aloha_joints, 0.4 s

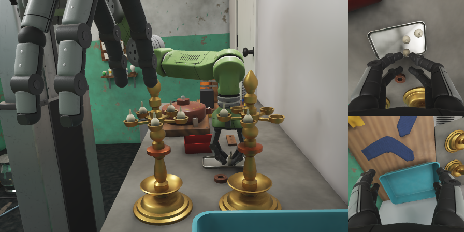R joints 46 -7 91 34 106 164 -30, 385 -513 342, 0 0 -100, 0 100 0, 126, tips 18 -74 147, 18 74 147, -18 74 147, -18 -74 147. L joints -23 -13 38 64 146 108 -8, 420 50 36, 0 0 -100, 100 5 0, 11, tips 18 13 147, 18 -14 146, -18 -14 146, -18 14 146. Torso joints 825. Base. Camera 540 -766 391, -31 91 -27, 95 31 -6
[-0.407, -0.235, 0.665, 1.122, 2.542, 1.879, -0.140, 0.09, 0.018, 0.013, 0.147, 0.018, -0.014, 0.146, -0.018, -0.014, 0.146, -0.018, 0.014, 0.146, 0.803, -0.124, 1.589, 0.598, 1.848, 2.859, -0.525, 1.00, 0.018, -0.074, 0.147, 0.018, 0.074, 0.147, -0.018, 0.074, 0.147, -0.018, -0.074, 0.147, 0.825, 0.000, 0.000, 0.000]

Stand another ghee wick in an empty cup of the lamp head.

[-0.407, -0.235, 0.665, 1.121, 2.542, 1.879, -0.141, 0.00, 0.018, 0.005, 0.147, 0.018, -0.008, 0.146, -0.018, -0.006, 0.146, -0.018, 0.005, 0.147, 0.802, -0.123, 1.588, 0.598, 1.848, 2.859, -0.525, 1.00, 0.018, -0.074, 0.147, 0.018, 0.074, 0.147, -0.018, 0.074, 0.147, -0.018, -0.074, 0.147, 0.825, 0.000, 0.000, 0.000]
